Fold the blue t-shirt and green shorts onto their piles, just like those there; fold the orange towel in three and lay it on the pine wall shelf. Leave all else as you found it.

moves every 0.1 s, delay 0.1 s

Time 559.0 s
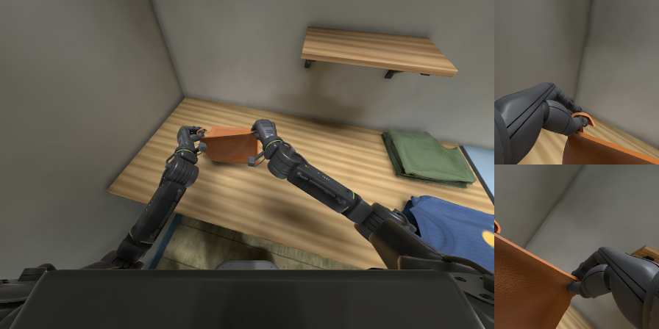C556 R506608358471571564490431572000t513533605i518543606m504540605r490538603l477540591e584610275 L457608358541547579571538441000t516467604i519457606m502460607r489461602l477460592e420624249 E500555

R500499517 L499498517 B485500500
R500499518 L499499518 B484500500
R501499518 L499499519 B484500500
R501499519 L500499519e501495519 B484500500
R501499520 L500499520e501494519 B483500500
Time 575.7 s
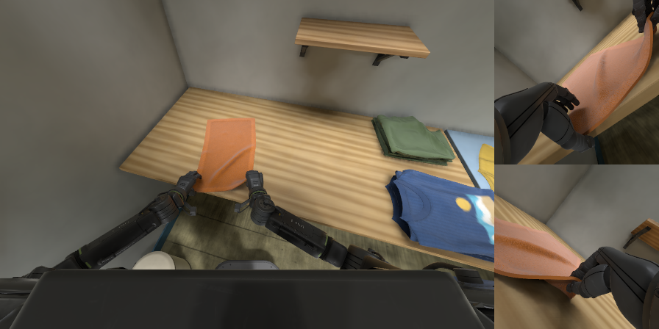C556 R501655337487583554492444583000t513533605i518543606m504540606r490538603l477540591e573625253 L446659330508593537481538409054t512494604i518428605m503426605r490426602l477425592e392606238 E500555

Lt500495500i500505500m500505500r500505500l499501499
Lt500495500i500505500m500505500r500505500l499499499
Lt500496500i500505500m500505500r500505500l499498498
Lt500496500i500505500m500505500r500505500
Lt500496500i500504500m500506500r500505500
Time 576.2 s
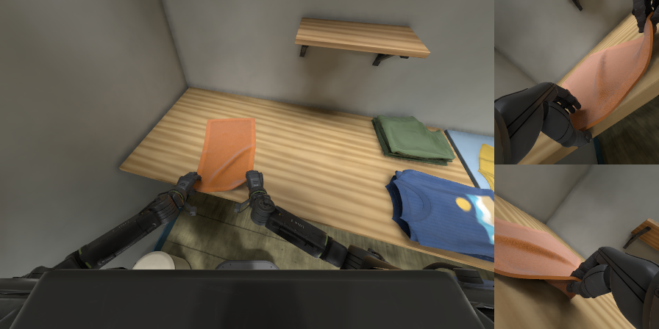C556 R501655337487583554492444583000t513533605i518543606m504540606r490538603l477540591e573625253 L446659330508593537481538409039t512487604i518436605m503434606r490434602l477431593e392606238 E500555

Lt500496500i500504500m500506500r500505500l500502499
Lt500496500i500504500m500506500r500505500l500505500
Lt500496500i500504500m500506500r500505500l500506500
Lt500496500i500504500m500506500r500505500l500506500
Lt500496500i500504500m500506500r500505500l500506500
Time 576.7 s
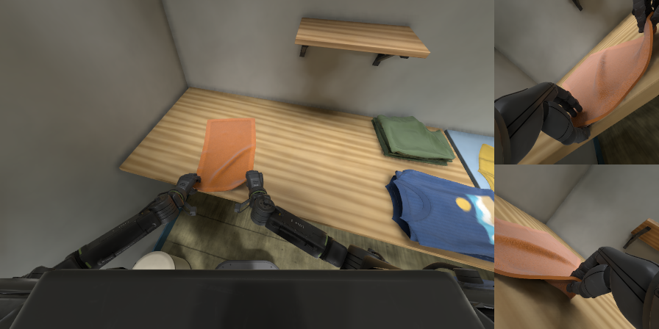C556 R501655337487583554492444583000t513533605i518543606m504540606r490538603l477540591e573625253 L446659330508593537481538409026t512481604i518443605m503443606r490442602l477435592e392606238 E500555

Lt500496500i500504500m500506500r500505500l500506500
Lt500496500i500504500m500506499r500505500l500505500
Lt500496500i500504500m500506499r500505500l500505500
Lt500496500i500504500m500505500r500505500l500505500
Lt500495500i500504500m500505500r500505500l500505500
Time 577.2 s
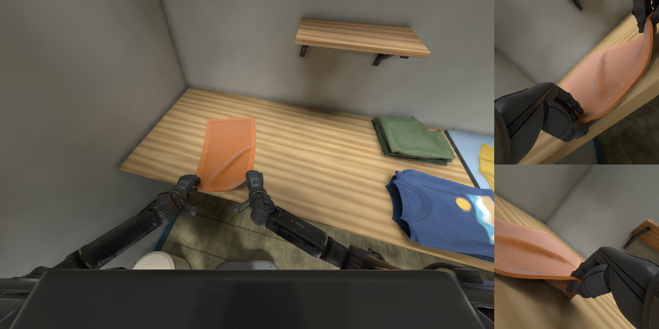C556 R501655337487583554492444583000t513533605i518543606m504540606r490538603l477540591e573625253 L446659330508593537481538409013t513476604i518449605m503452605r490449602l477443592e392606238 E500555

Lt500495500i500505500m500505500r500505500l500505500
Lt500499500i500505500m500505500r500505500l500505500
Li500505500m500505500r500505500l500505500
Lt500501500i500505500r500505500l500505500
Li500505499r500505500l501505500
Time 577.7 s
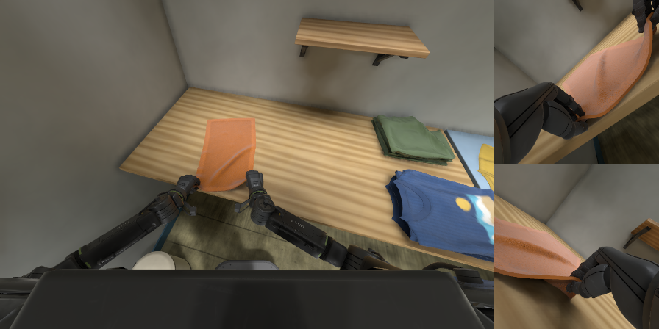C556 R501655337487583554492444583000t513533605i518543606m504540606r490538603l477540591e573625253 L446659330508593537481538409003t513473605i518455606m503459606r490457602l476451592e392606238 E500555

Li500505498l501505500
Lt501486496i499505498m501504498l500506500
Lt502475491i498509496m501507496
Lt503468485i498513493m501509495l500503500
Lt503473488i499512494m501508495
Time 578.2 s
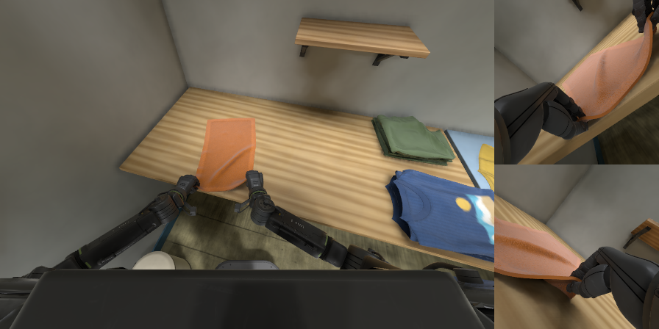C556 R501655337487583554492444583000t513533605i518543606m504540606r490538603l477540591e573625253 L446659330508593537481538409000t513472605i517460605m503461606r490462602l476459592e392606238 E500555

Lt503472487i500513494
Lt503472487i499514494m500509495
Lt503471486i498515493m500510494
Lt503470485
hold
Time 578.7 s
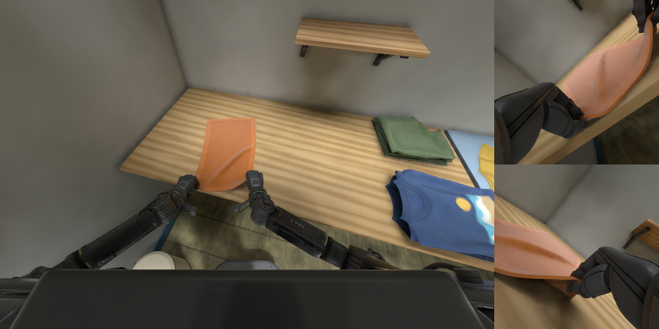C556 R501655337487583554492444583000t513533605i518543606m504540606r490538603l477540591e573625253 L446659330508593537481538409000t514471605i517460605m505460606r490462602l477460592e392606238 E500555

Lt503470485i498515492
hold
Li498516492
hold
hold
hold
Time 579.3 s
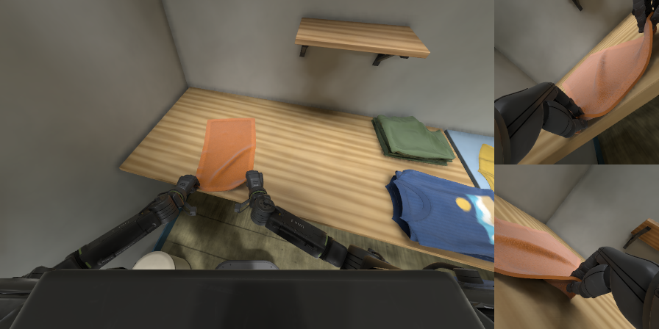C556 R501655337487583554492444583000t513533605i518543606m504540606r490538603l477540591e573625253 L446659330508593537481538409000t514470604i518459605m502462605r490462602l477460592e392606238 E500555

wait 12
R504497498499499500500 L503496499
R507495496 L505492498501499499500
R510493495498498500500 L507488498501498499500
R512492494498498500500 L509485497502498498500
R513489494497498500500 L509483498502498498500
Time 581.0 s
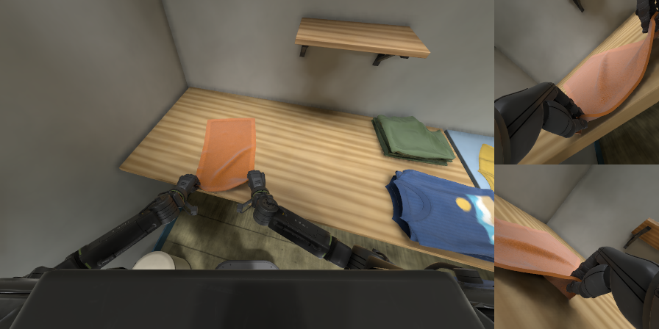C556 R503653336486584553491446583000t513533605i518543606m504540605r490538603l477540591e575624252 L448657330508592538483538409000t514470604i518459605m502462605r490462602l477460592e392606237 E500555

R514487495497498500500 L510481499502498498500e500499502
R514485495497498500500 L510480499501498498500e500499504
R514484495496497500500 L512479500501497498500e500500505
R514483496496497500500 L512478500500497497500e501502506
R514481497496497500500 L512477501500497497500e502502507
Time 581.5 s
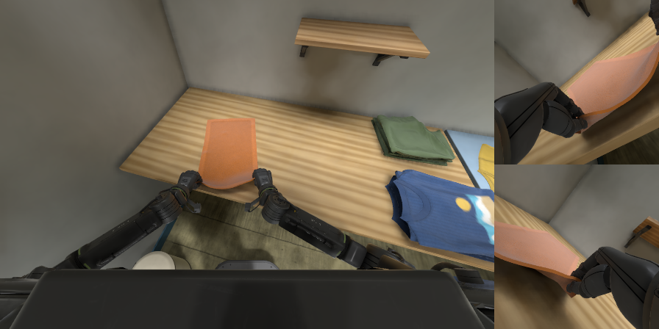C556 R508648333484586548488450586000t513533605i518543606m504540606r490538603l477540591e583622253 L452649330510591540487541410000t514470604i518459605m502462605r490462602l477460592e392606238 E500555

R511480499496497500500 L510477503
R508480502496497500500 L508479505499498498500
R505482505495497500500 L506482508498498499500
R503484509495497499500 L504483510497498499500
R502486512495498499500 L502485512496498499500
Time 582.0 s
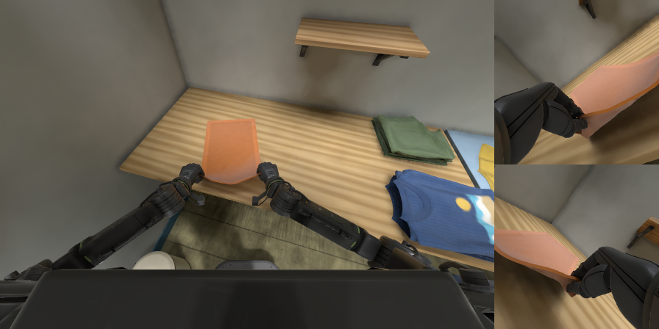C556 R512640334482589542484455588000t513533605i518543606m504540605r490538603l477540591e589617256 L455640332511592538491539409000t514470604i518459605m502462605r490462602l477460592e392607242 E500555

R502487514495498499500e503489522 L501487512496498499500
R500489514496498499500 L500489512
R500490513496498499500 L500491511497499500500
L500494507
R500496504 L500497503
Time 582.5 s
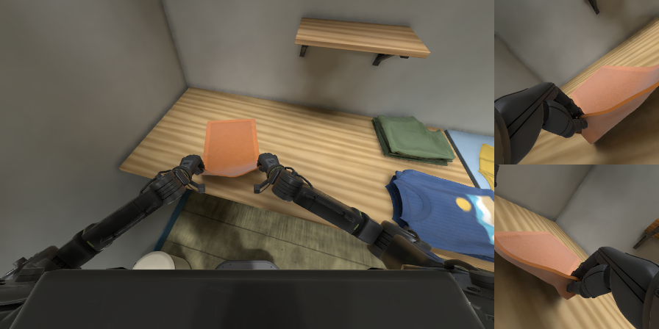C556 R512636340483592536481461590000t513533605i518543606m504540605r490538603l477540591e590613264 L456636337511593534493535406000t514470604i518459605m502462605r490462602l477460592e393606248 E500555

hold
R500499499
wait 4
R501500499
hold
hold
R501500500 B503500500
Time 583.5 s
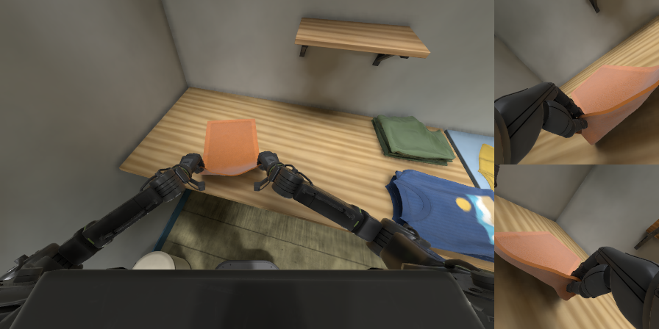C556 R512636340483592535480462590000t513533605i518543606m504540605r490538603l477540591e590613266 L456635338511594533494534406000t514470604i518459605m502462605r490462602l477460592e393606250 E500555

B513501500
B527502500
B539504500
B547504501
B550504501
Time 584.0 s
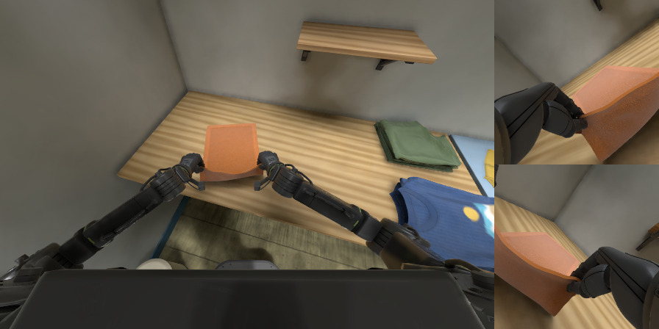C556 R512635341483592535480462590000t513533605i518543606m504540605r490538603l477540591e590613264 L455635338511594534494534406000t514470604i518459605m502462605r490462602l477460592e393606248 E500555

B549504501
B542504500
B531503500
B517502500
hold
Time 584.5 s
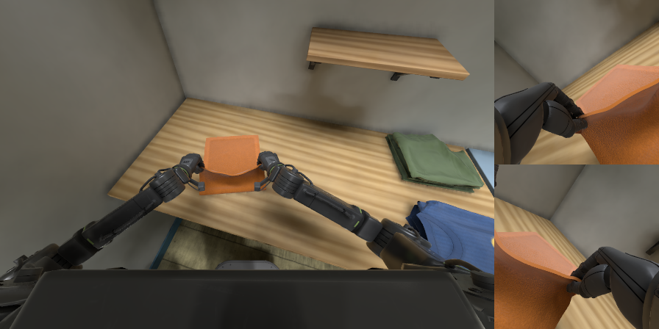C556 R512636339483592535480462591000t513533605i518543606m504540605r490538603l477540591e590612263 L456636337511594533494534406000t514470604i518459605m502462605r490462602l477460592e393606247 E500555

hold
hold
hold
hold
hold
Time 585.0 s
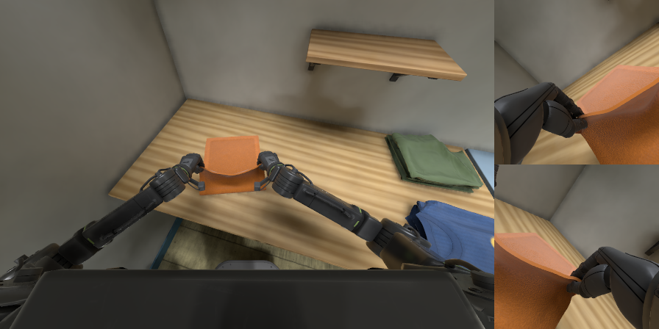C556 R512636341483592535480462590000t513533605i518543606m504540605r490538603l477540591e590613266 L455635338511594533494534406000t514470604i518459605m502462605r490462602l477460592e393606250 E500555

hold
hold
hold
hold
hold
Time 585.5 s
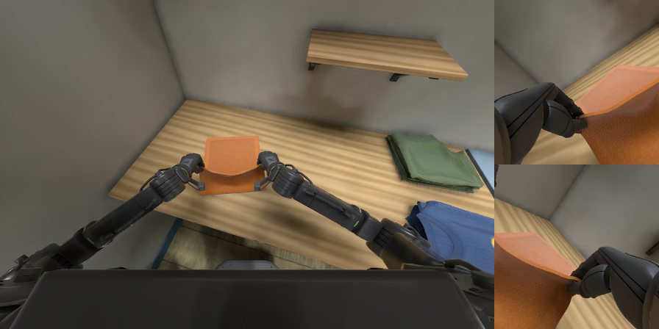C556 R512636341483592535480462590000t513533605i518543606m504540605r490538603l477540591e590613266 L455635338511594533494534406000t514470604i518459605m502462605r490462602l477460592e393606250 E500555

R501502503497501499500 L500502502497499500500
R501504506494501499500 L500504504494499500500
R501506509491501498500 L500506507491499500500
R501507511489502498500 L499508509490498501500
R501509512487502497500 L499509510488498501500m502508496
